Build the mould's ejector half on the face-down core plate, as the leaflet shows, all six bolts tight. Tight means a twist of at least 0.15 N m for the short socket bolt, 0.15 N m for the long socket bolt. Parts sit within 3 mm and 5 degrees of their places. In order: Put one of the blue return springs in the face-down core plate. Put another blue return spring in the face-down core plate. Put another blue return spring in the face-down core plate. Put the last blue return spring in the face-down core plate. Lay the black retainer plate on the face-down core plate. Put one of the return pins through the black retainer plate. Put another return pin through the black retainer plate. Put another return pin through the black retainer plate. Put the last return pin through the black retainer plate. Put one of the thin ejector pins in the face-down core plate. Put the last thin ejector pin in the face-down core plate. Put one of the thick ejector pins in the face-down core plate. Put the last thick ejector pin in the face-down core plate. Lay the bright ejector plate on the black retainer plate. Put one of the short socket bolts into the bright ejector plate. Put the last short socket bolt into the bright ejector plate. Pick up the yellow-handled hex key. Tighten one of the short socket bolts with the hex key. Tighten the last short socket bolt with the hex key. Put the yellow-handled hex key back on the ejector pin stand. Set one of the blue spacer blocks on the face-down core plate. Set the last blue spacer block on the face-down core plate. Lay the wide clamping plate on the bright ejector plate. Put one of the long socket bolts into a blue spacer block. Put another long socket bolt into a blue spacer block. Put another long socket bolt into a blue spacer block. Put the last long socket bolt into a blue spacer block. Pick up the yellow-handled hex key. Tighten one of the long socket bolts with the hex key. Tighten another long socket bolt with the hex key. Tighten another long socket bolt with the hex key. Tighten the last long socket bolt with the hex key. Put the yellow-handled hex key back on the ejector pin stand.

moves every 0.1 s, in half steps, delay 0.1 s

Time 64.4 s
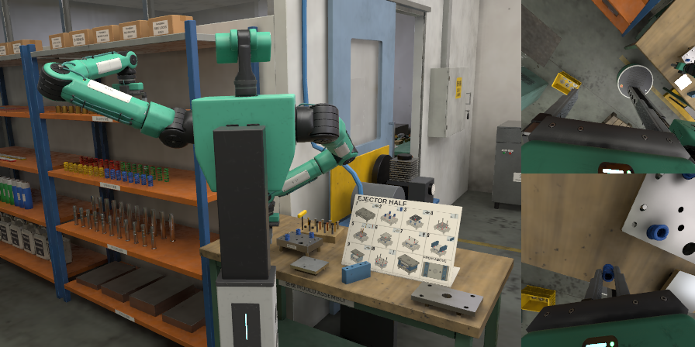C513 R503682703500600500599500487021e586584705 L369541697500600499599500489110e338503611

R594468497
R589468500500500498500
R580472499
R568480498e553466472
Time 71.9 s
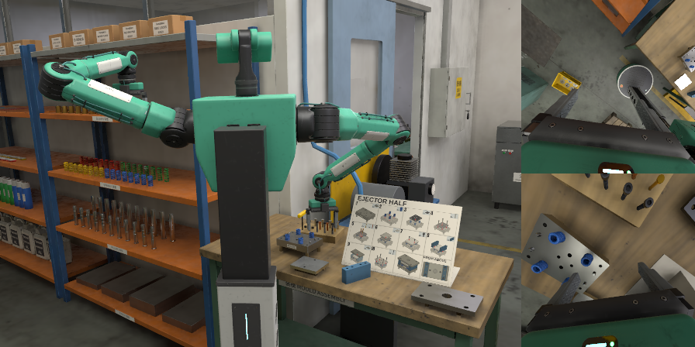C513 R565674716499600498598501520110e628561680 L369541697499600499599500489110e338504611

R596516549502466500500e521508469
R596516545502466500500
R598516547502466500500
R598516547502466500500
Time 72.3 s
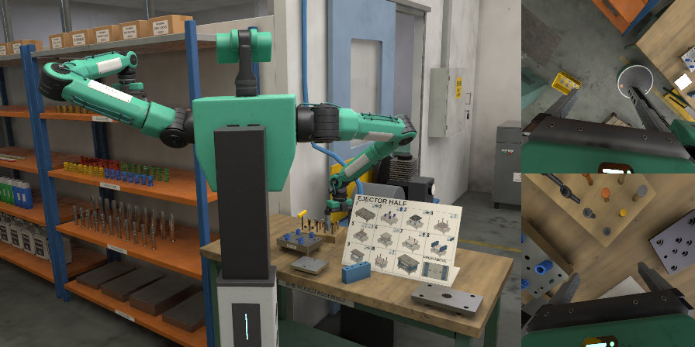C513 R586678727500600498590501544110e633562674 L369541697499600499599500489110e338504611

R594516547504466500500
R592516548504466500500
R594516546502466500500
R581516541502470500500
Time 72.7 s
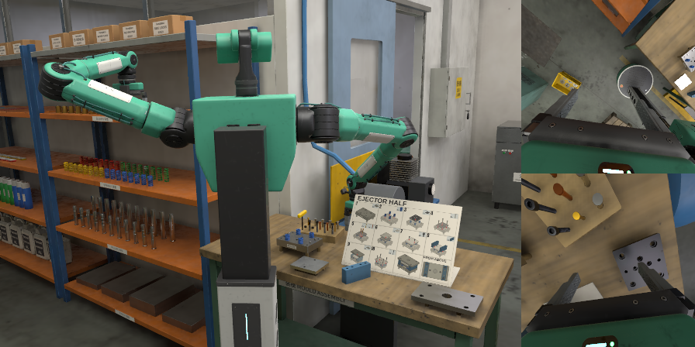C513 R608682737500600499575501566110e633564673 L369541697499600499599500489110e338504611

R566520533502476500500
R541524519502486498500
R517526506502494498500
R504518502
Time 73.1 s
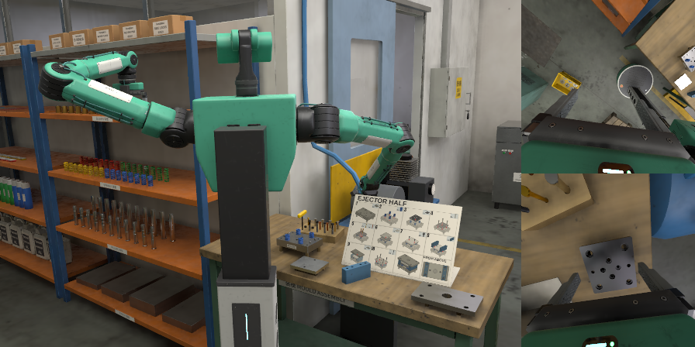C513 R622686745500600500563500578110e630570675 L369541697499600499599500489110e338504611

R502508500
hold
hold
hold
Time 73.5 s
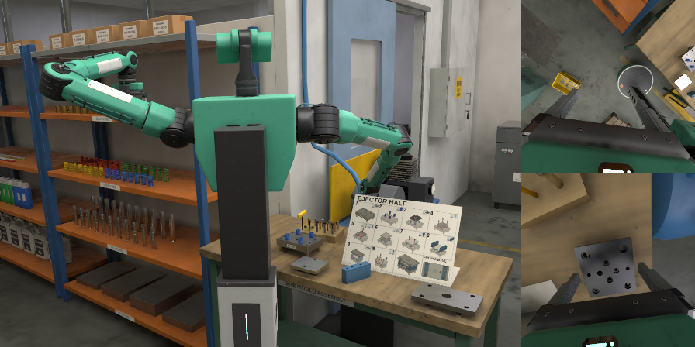C513 R623689745500600500562500578110e629572676 L369541697499600499599500489110e338504611

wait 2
R505506493
R507514489
R505520491
R502522496e487514512
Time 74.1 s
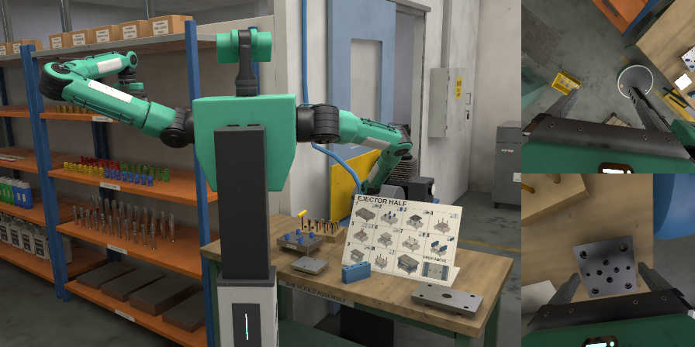C513 R624691744500600500562500578110e629573676 L369541697499600499599500489110e338504611

R500522498
R500516500
R500508498
hold
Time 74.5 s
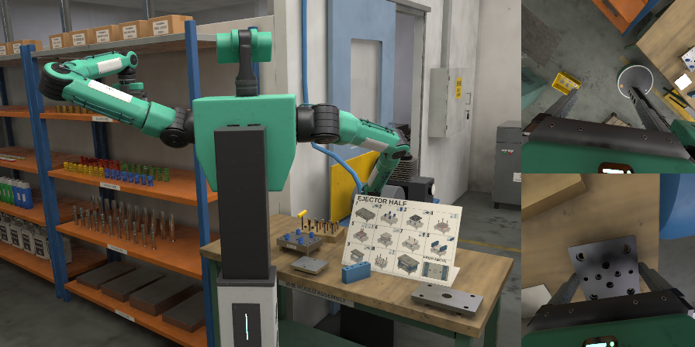C513 R624696744500600500562500578110e627575677 L369541697499600499599500489110e338504611

hold
R500498498500500500460
R500498498500500500460
R500498498500500500460
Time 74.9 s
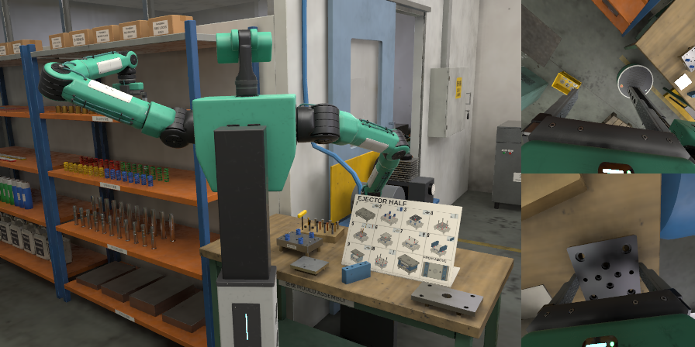C513 R624696744500600500562500578106e627576677 L369541697499600499599500489110e338504611

R500498498500500500490
R500498498500500500490
R500498498500500500490
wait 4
R500486498
R500470498
R502440500
R500418498500498500500
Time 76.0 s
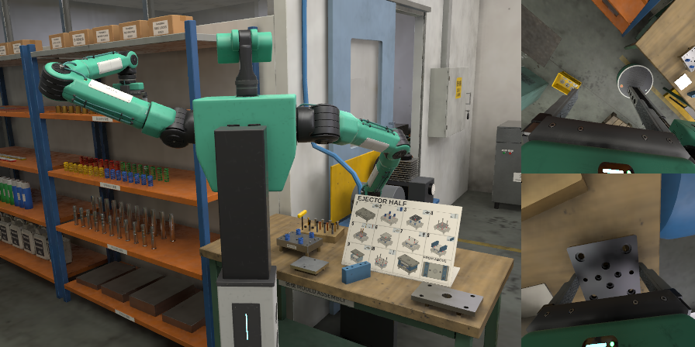C513 R624694744500600500562500578106e628574677 L370541697499600499599501489110e338504611

R489402495500494500500
R477406491500488500500
R456436483500478500500
R437470477500470500500e504478502
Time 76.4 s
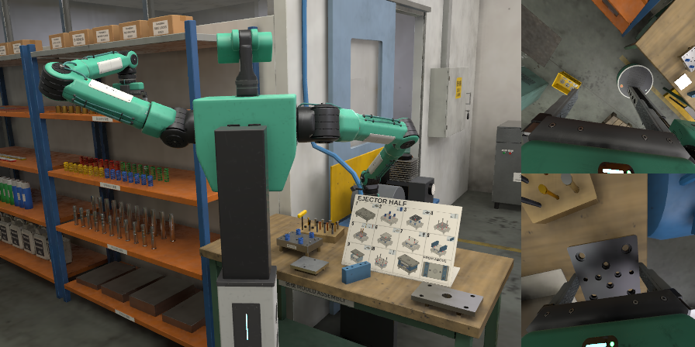C513 R622677743500600500558500581106e634563671 L369541697499600499599501489110e338504610

R427486476500464500500e495486513
R427488476500464500500
R425490475500464500500
R426492472500464500500
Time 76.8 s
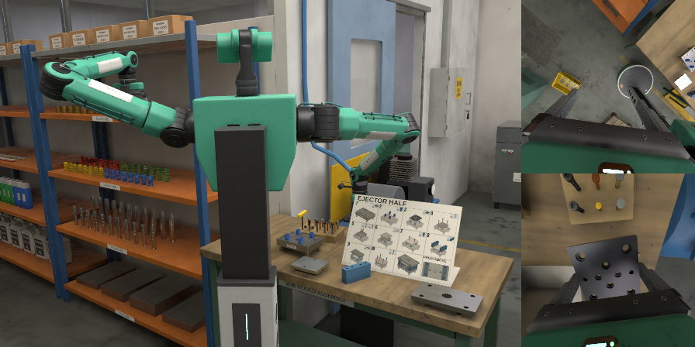C513 R607673739501600500536500593106e635559672 L369541697499600499599501489110e338504611

R424490473500462500500
R427490474500464500500
R429490474500464502500
R427492474500462502500e481496528
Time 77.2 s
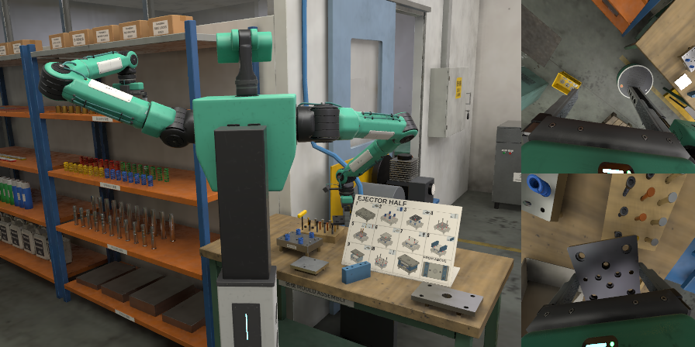C513 R591673733501600500509500600106e633559675 L369541697499600499599501489110e338504611

R429492474500464500500
R429490474500464500500
R429490474500464500500
R426492472500464500500
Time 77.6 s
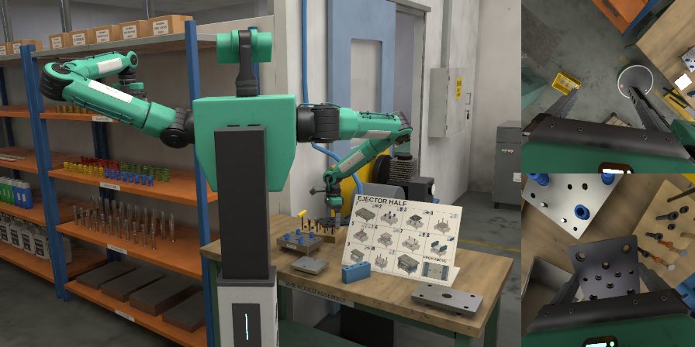C513 R575673728501600500480500598106e629559680 L369541697499600499599500489110e338504611

R428492472500464500500
R428492472500464500500
R429492474500464500500e462502539
R429492474498464500500e458500541
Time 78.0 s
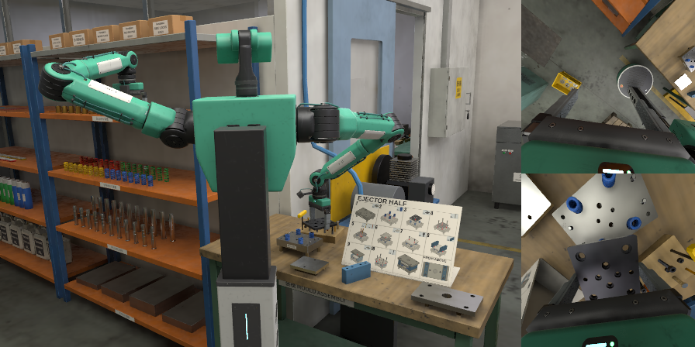C513 R559672723501600500454500589106e623560687 L369541697499600499599501489110e338504611

R431490476500466502500e458504537
R435492475500466502500e460508533
R447498478500472500500e461506531
R460504483500480500500
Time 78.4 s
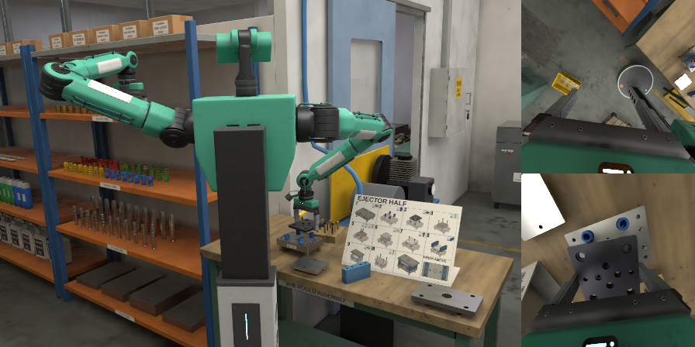C513 R544672718500600500432500573106e615561695 L369541697499600499599500489110e338504611

R479510490500488500500
R491512495
R498508496
R500500496500500502500
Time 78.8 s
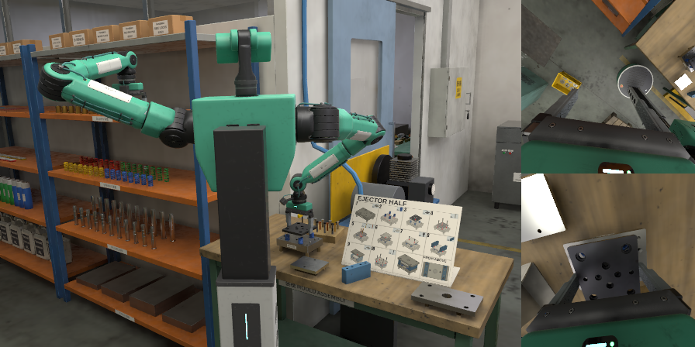C513 R538676716501600500425501566106e609564699 L369541697499600499599500489110e338504611

hold
R502494498
hold
hold
